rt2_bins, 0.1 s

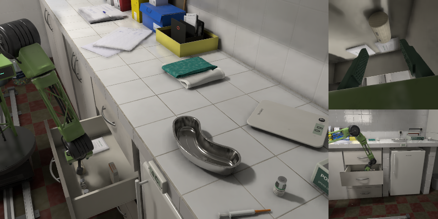R 797 246 93, -57 13 -81, -23 -97 0, 69. Base. Camera 1845 -116 1059, -63 54 -55, 66 75 -1

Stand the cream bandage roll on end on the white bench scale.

0 126 128 121 128 128 128 86 128 128 128
